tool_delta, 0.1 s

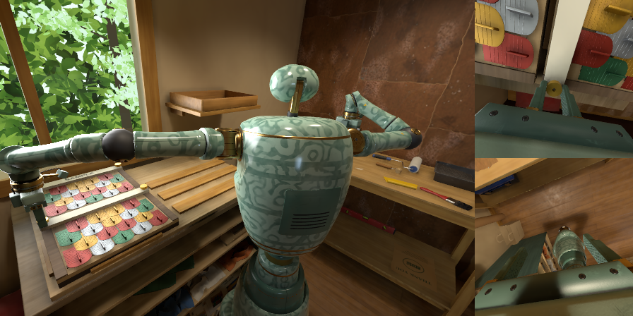R 582 326 1071, -1 100 0, 65 1 -76, 110. L -594 486 538, 0 100 -2, 72 -1 -69, 28. Base. Camera 567, 2 40 92, 100 -6 0

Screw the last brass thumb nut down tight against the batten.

R500500500 L500501499500500497512 B500500500
